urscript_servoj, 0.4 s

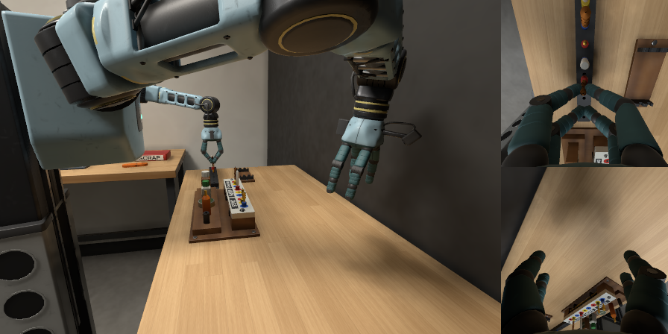R joints 108 54 -112 89 -72 81 7, 507 -277 152, -6 12 -99, -91 -41 0, 110, tips 19 -63 131, 19 63 131, -19 63 131, -19 -63 131. L joints 109 81 -119 118 -92 79 21, 398 349 90, 0 -1 -100, 96 -27 0, 2, tips 19 8 130, 19 -11 130, -19 -6 131, -19 6 131. Torso joints 673. Base. Camera 105 -625 309, 42 87 -25, 90 -43 -1
servoj([1.8773, 0.9449, -1.9586, 1.5539, -1.2517, 1.4220, 0.1222]) # right
rq_move(4) # right
set_thumb([0.019, -0.063, 0.131]) # right
set_index([0.019, 0.063, 0.131]) # right
set_middle([-0.019, 0.063, 0.131]) # right
set_ring([-0.019, -0.063, 0.131]) # right
servoj([1.8943, 1.4198, -2.0775, 2.0576, -1.6124, 1.3760, 0.3598]) # left
rq_move(250) # left
set_thumb([0.019, 0.008, 0.130]) # left
set_index([0.019, -0.011, 0.130]) # left
set_middle([-0.019, -0.006, 0.131]) # left
set_ring([-0.019, 0.006, 0.131]) # left
set_torso([0.673])
set_base([0.000, 0.000, 0.0000])

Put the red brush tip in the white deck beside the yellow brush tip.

servoj([1.8769, 0.9442, -1.9585, 1.5520, -1.2512, 1.4222, 0.1210]) # right
set_thumb([0.019, -0.062, 0.131]) # right
set_ring([-0.019, -0.064, 0.131]) # right
servoj([1.9495, 1.2099, -2.0165, 2.1477, -1.5061, 1.4187, 0.6331]) # left
rq_move(255) # left
set_thumb([0.019, 0.001, 0.127]) # left
set_index([0.019, 0.001, 0.125]) # left
set_middle([-0.019, 0.006, 0.125]) # left
set_ring([-0.019, -0.006, 0.125]) # left
